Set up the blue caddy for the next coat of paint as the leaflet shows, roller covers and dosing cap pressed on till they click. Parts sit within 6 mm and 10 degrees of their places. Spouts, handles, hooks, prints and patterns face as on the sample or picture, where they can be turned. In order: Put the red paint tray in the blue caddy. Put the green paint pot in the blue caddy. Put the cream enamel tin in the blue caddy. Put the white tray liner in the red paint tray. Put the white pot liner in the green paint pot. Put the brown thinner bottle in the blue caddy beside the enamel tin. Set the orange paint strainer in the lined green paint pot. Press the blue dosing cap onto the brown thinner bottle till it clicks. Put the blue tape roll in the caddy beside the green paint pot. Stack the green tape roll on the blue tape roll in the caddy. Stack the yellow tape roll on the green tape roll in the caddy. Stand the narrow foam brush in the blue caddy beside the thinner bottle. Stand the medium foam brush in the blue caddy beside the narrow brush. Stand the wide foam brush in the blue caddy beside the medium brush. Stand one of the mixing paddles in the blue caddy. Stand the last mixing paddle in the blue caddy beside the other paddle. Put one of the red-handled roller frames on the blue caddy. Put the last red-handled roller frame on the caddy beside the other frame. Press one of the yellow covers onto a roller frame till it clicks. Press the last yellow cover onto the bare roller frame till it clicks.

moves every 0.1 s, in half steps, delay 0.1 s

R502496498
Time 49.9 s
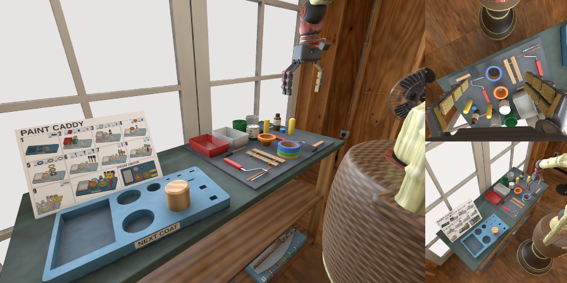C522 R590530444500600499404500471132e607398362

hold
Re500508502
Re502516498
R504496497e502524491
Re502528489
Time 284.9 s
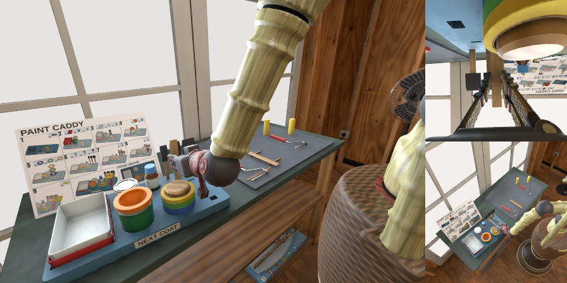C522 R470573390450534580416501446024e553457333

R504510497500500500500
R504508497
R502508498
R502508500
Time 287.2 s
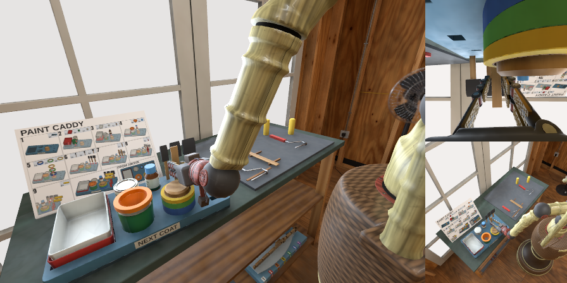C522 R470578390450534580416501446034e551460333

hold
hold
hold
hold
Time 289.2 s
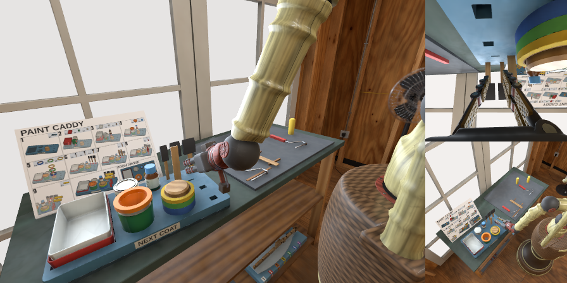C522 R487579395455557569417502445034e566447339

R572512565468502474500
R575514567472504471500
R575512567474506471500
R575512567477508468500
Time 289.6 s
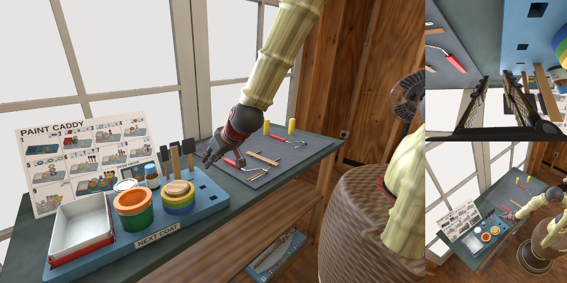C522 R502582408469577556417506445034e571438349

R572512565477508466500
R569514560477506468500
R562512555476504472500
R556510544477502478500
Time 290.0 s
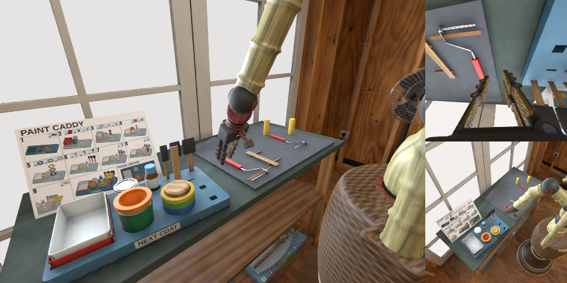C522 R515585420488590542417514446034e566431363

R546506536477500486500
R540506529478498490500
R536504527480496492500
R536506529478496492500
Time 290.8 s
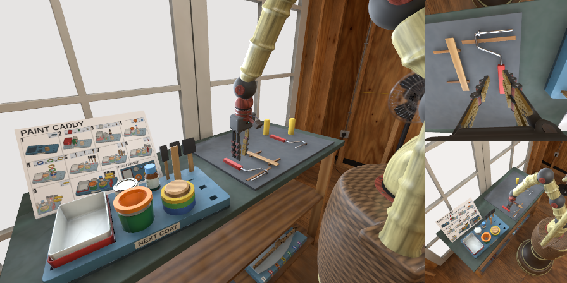C522 R531588434500600509420506441034e568431383

R566510556464498483500
R569510560465498480500
R567508558467498480500
R563508551471498479500
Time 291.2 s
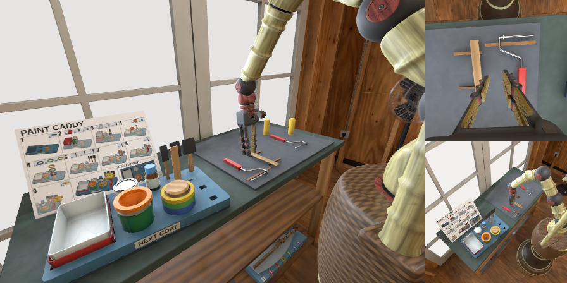C522 R543591446512598485421500439034e571441399

R548506537480498484500
R533502524487500488500
R519498513495500493500
R511498506497500495500
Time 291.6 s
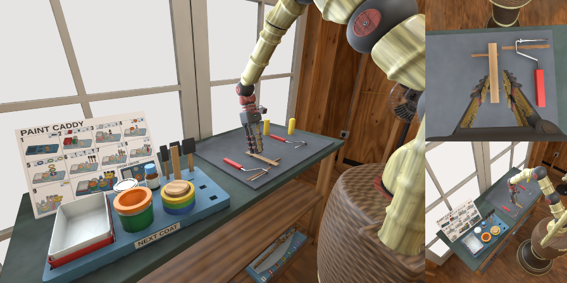C522 R550592451520594474421499438034e571448406

hold
hold
hold
hold
hold
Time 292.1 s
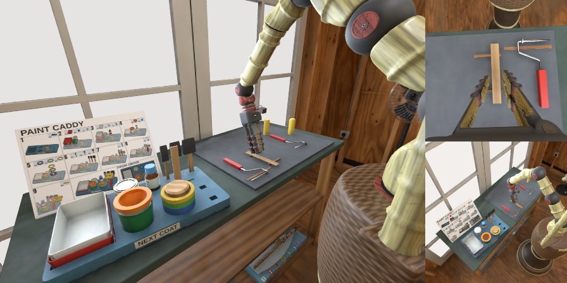C522 R551592452521594473421500438034e571450408

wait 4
R504506499
R504518499
R504528499
R502530502
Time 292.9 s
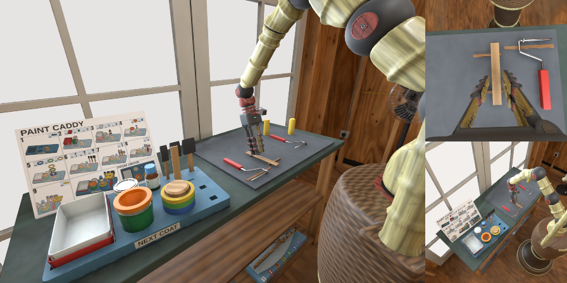C522 R551596452521594473421500438034e570452409

R502524500
R502514498
R502504498
hold
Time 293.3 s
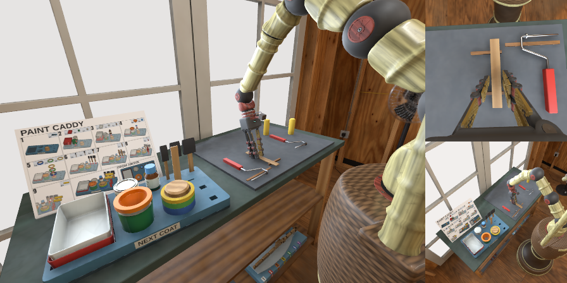C522 R551599452521594473421500438034e570454411

hold
hold
R502498500500500500466
hold
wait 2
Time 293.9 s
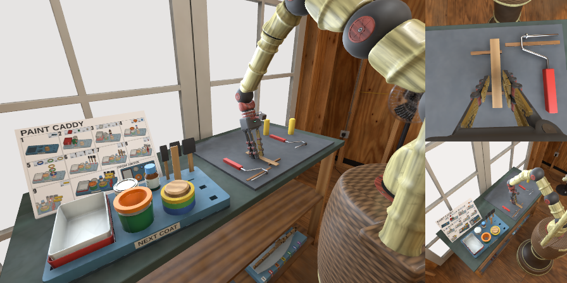C522 R551599452521594473421500438034e570454411

hold
hold
hold
hold
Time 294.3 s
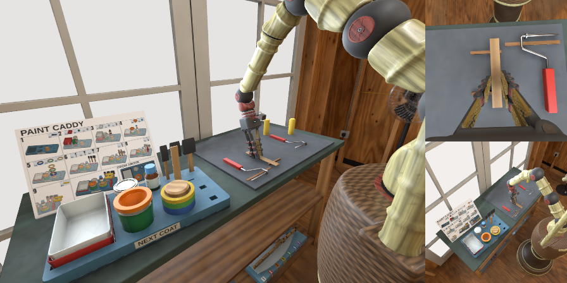C522 R551599453521594473421500438024e570454411

hold
hold
hold
hold
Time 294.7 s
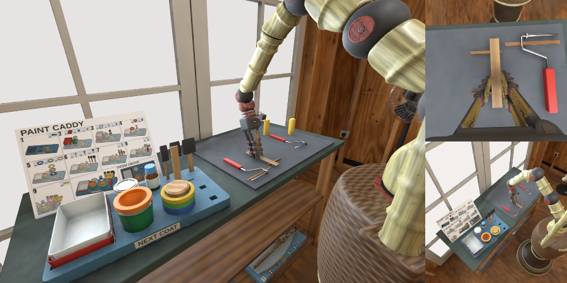C522 R551599453521594473421500438024e570454411

R504482497
R499464496502500502500
R485444487507500507500
R468432474515502511500
R449420461522504518500
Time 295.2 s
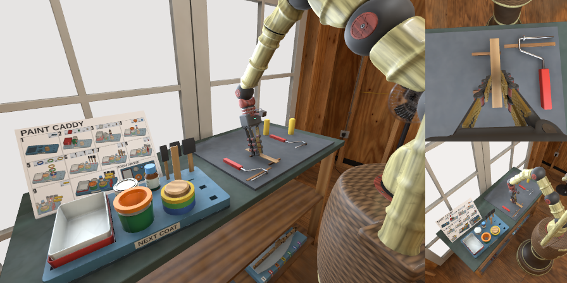C522 R549592451519595476421500438024e571446404

R437416451527504523500
R433420442530504527500
R436428435530504527500
R443440430531504524500
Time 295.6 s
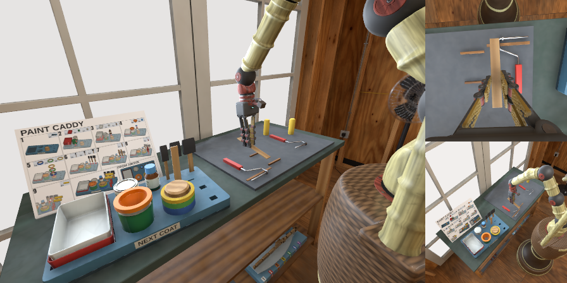C522 R536577441503600495420500441024e575428383

R450450424533506522500
R465468427530506516500
R477482435527504511500
R483492444524504507500
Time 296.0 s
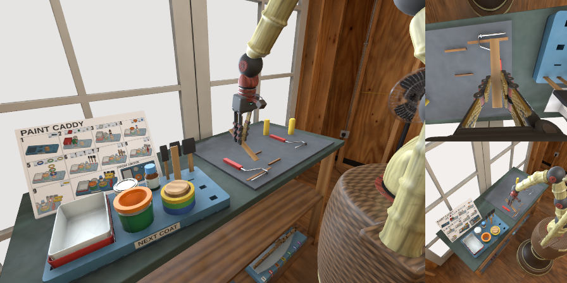C522 R528569429492598516418502443024e579420369

R482496451522504508500
R483496456518504507500
R484496460518504507500
R482496463518504509500
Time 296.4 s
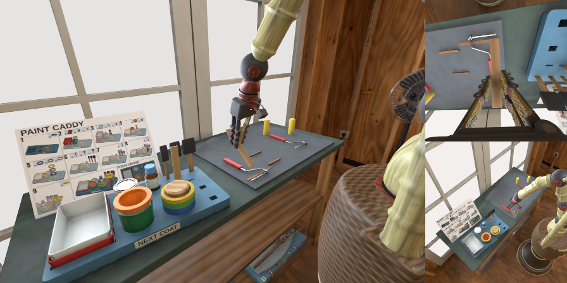C522 R524569419488594531416507446024e579417359

R472496463521504512500
R462494463522504516500
R450494465521504522500
R429494469520500529500
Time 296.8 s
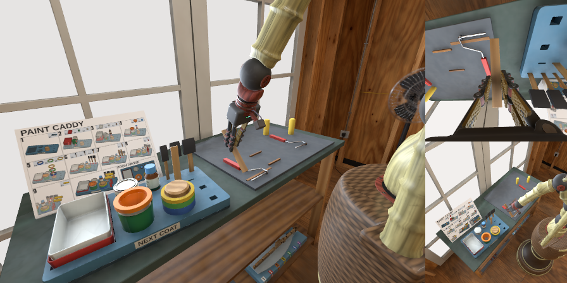C522 R516568411481587546414508450024e580421349

R410496477521496533500
R392494489519494535500e473556487
R387494496519494535500
R393494493520494531500
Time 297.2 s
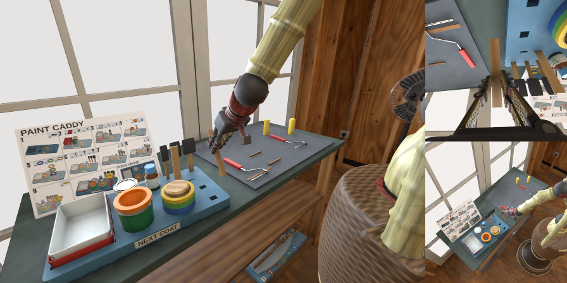C522 R498568407463573557414497449024e576432345

R411494485519498525500
R441492481516500517500
R466492484511500512500
R484494491507500507500
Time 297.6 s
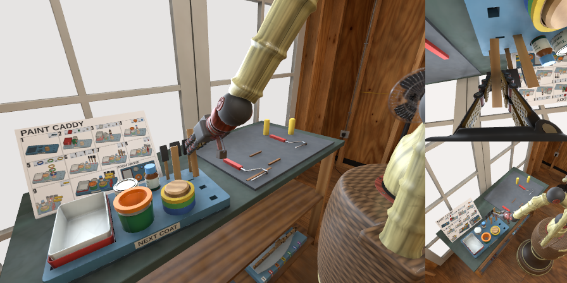C522 R481568405453560564416491447024e571440343

R493494495
hold
hold
hold
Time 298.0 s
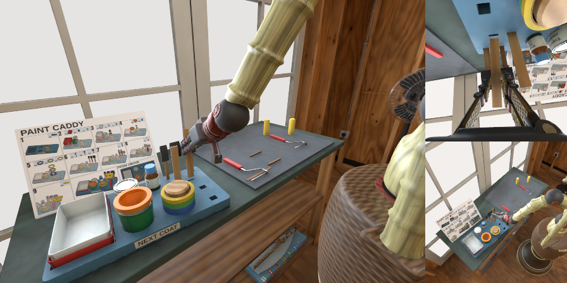C522 R479568404452558566416490447024e570441342

hold
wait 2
R504500497502500502500
R503504495
R505506493
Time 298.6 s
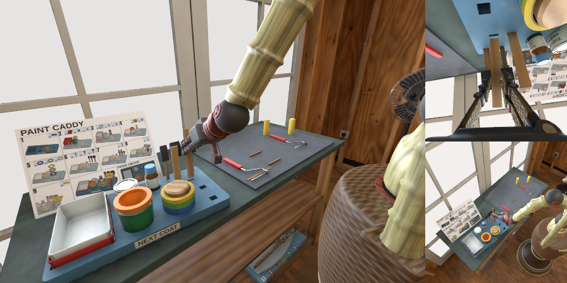C522 R479568404451557566416491447024e569442342

R505506493500500502500
R504504497
R502502502
R501500504
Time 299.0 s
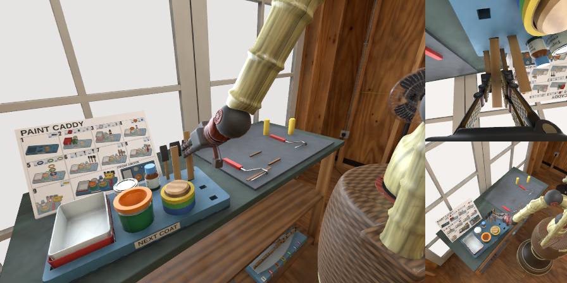C522 R479570403451556566416490446024e569443342

R500500502
R500500502
R502500502
R503500504
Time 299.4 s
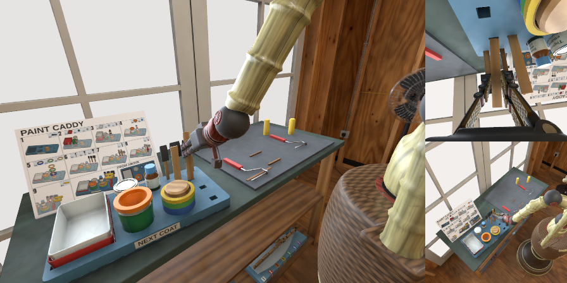C522 R479571404451556566416490447024e568443343

R503500504
hold
R502500502
R504498497506502501500
